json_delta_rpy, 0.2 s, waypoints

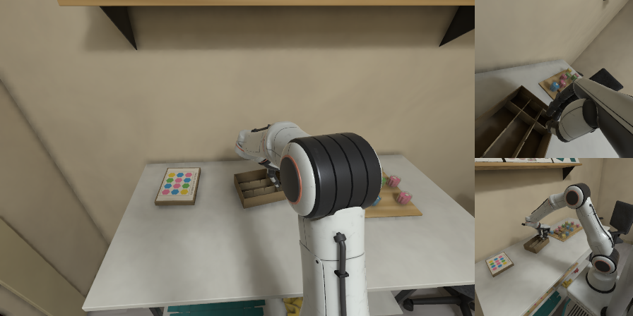R 665 -61 85, 4 -10 -99, 31 -95 11, 8, tips 20 52 176, 33 81 178, 9 81 178, -14 60 80, -31 59 73. Base. Camera 29 153 699, 80 -4 -60, -5 -100 0

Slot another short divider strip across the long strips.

{"arm": {"position": {"x": -2.2, "y": -29.1, "z": 13.0}, "rotation": {"roll": 0.5, "pitch": 0.0, "yaw": 8.5}, "grip": 0.08, "thumb": {"thumb_x": 1.1, "thumb_y": -1.4, "thumb_z": 0.0}, "index": {"index_x": 0.1, "index_y": 2.2, "index_z": 0.1}, "middle": {"middle_x": 0.0, "middle_y": 2.1, "middle_z": 0.0}, "ring": {"ring_x": 0.0, "ring_y": -3.0, "ring_z": 10.0}, "little": {"little_x": 0.0, "little_y": -2.0, "little_z": 6.0}}, "base": {"forward": -0.2, "left": -0.2, "turn_left": 0.0}}
